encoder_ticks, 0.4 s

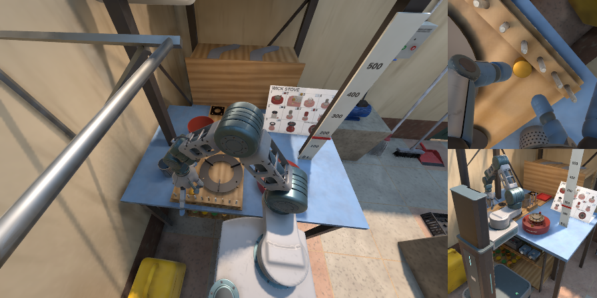R joints -1 -78 32 109 0 40 -11, 298 373 88, 0 0 -100, -1 100 0, 40, tips 0 -30 158, 124 0 138, 0 29 158, -124 0 138. Torso joints 590. Base. Head 7 53. Camera 14 172 794, 60 7 -79, 12 -99 0
2042,1157,2407,3284,2045,2504,1919,40,0,-30,158,124,0,138,0,29,158,-124,0,138,590,0,0,2048,2127,2647

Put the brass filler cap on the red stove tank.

2041,1159,2423,3284,2045,2486,1919,41,0,-30,158,124,0,138,0,30,158,-125,0,138,590,0,0,2048,2127,2647
